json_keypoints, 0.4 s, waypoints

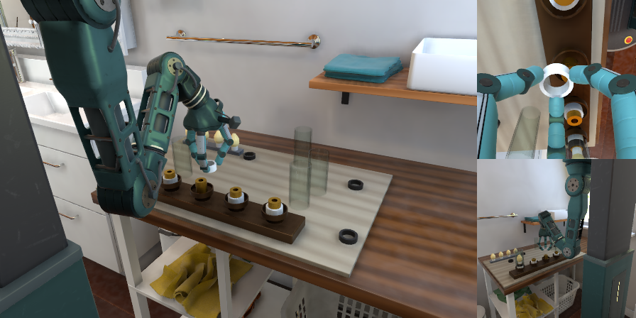R 361 20 131, 1 0 -100, -82 57 -1, 32, tips 0 -24 152, 21 12 152, -21 12 152. Base. Camera -256 -492 528, 74 51 -44, 55 -84 -4
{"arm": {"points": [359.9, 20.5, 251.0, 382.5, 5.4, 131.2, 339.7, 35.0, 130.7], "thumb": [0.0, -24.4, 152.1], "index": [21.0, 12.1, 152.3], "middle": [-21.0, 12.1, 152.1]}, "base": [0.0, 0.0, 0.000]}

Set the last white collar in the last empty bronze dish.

{"arm": {"points": [341.4, 33.4, 233.4, 356.7, 22.7, 113.4, 326.0, 43.5, 113.4], "thumb": [0.0, -15.9, 148.6], "index": [10.6, 5.5, 147.7], "middle": [-9.8, 5.6, 147.6]}}
